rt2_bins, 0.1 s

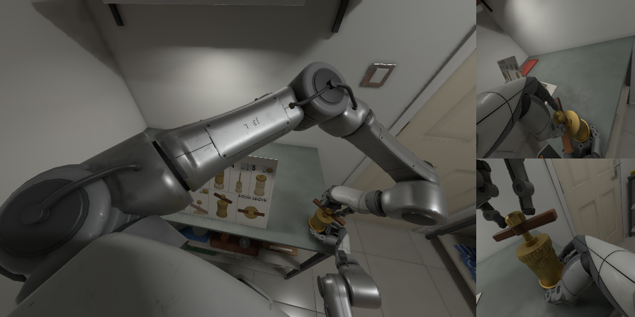R 504 -108 16, 36 77 -52, 91 -42 -1, 37, tips 13 14 134, 17 87 135, 7 48 68, -11 46 60. L 507 -103 157, 0 0 -100, -23 -97 0, 19, tips 14 -26 134, 17 -76 136, 7 -46 80, -11 -44 71. Base. Head 32 47. Camera 121 40 682, 58 36 -73, 53 -85 0

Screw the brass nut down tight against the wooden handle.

0 128 128 128 128 128 128 201 128 128 128 128 128 128 128 128 128 128 128 128 128 128 128 128 128 171 207 128 128 128 128 128 128 128 128 128 128 128 128 128 128 128 128 128
